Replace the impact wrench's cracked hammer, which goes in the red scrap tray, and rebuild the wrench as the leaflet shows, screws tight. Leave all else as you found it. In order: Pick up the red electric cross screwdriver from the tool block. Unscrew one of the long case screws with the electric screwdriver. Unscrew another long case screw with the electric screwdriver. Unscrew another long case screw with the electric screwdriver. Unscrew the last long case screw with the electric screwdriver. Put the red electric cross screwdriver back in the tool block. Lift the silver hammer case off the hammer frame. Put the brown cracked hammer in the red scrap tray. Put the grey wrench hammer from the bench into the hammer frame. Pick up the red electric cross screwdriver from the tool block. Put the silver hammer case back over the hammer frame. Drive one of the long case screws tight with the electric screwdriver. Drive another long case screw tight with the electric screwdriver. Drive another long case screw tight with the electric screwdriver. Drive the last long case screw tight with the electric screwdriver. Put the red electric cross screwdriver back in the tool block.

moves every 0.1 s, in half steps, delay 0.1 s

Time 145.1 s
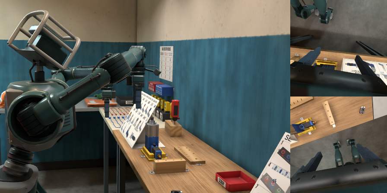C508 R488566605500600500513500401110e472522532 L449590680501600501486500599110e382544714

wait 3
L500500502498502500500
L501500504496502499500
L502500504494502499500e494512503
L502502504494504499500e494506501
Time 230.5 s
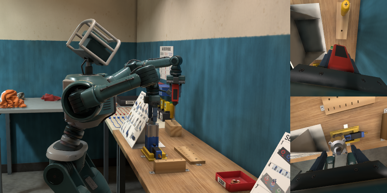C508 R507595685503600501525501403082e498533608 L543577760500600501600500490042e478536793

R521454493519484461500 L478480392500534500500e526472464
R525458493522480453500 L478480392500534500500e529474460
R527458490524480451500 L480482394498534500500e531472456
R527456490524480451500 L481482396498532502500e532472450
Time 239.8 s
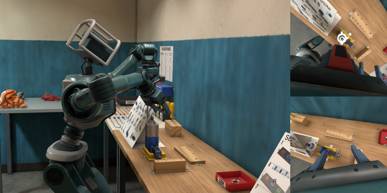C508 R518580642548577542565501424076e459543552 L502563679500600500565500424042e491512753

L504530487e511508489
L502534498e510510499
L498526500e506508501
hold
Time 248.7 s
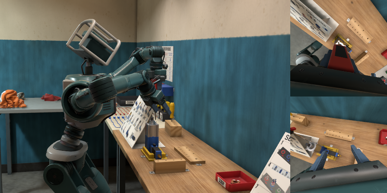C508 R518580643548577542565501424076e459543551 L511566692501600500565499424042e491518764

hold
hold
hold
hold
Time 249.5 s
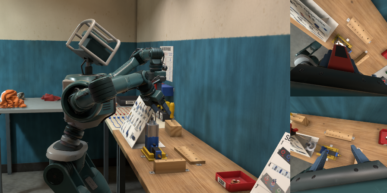C508 R518580643548577542565501424076e459543551 L511567692501600499565499424042e491519764

hold
hold
hold
hold
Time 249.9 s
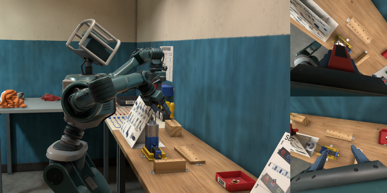C508 R518580643548577542565501424076e459543551 L511567692501600499565498424042e491519764

L500516500
hold
hold
L500516502
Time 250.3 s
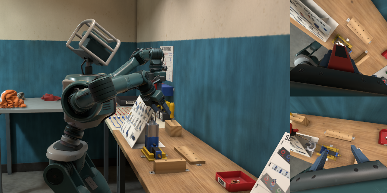C508 R518580643548577542565501424076e459543551 L511567692501600500565499424042e491519764

L500516502
hold
hold
hold
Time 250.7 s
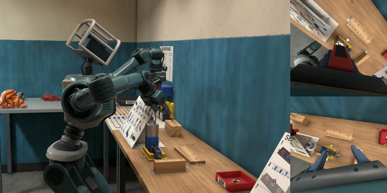C508 R518580643548577542565501424076e459543551 L511567692501600499565499424042e491519764

hold
L500516502
hold
hold
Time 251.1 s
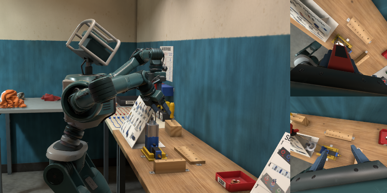C508 R518580643548577542565501424076e459543551 L511567692501600499565498424042e491519764

hold
hold
hold
L500514500
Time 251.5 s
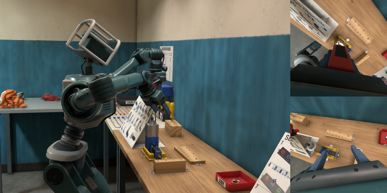C508 R518580643548577542565501424076e459543551 L511568692501600499565499424042e491519764

hold
hold
hold
hold
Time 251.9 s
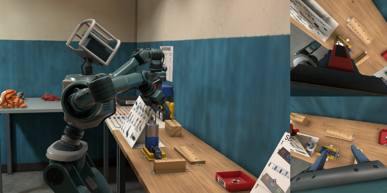C508 R518580643548577542565501424076e459543551 L511568692501600499567498426042e491519765

hold
hold
L500506500502500502500
L502494502502494502500
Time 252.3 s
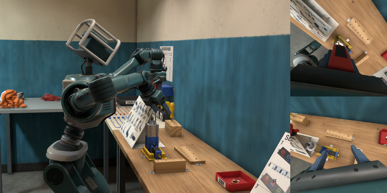C508 R518580643548577542565501424076e459543551 L511568692501600499567499426042e491519764

L511472509502492502500e492488497
L525448519502490502500e486484500
L549448536502484500500e489492507
R500500500 L573466553500476500500e496506517
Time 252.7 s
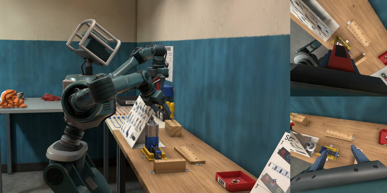C508 R518580643548577542565501424076e459543552 L516560696500600500573500431042e490517764

L583482568500470500500e497512525
L578490577500470498500e496516529
L564502587502470498500e491520537
L551514596502468500500e486524546
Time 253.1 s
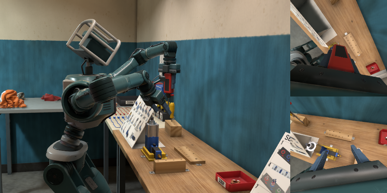C508 R518580643548577542565501424076e459543552 L532558712500600500586500448042e489520770

L537526600500468500500e481526555
L525532602500470498500e475530560
L519536600502472498500e473534558
L519536600502472500500e472534552
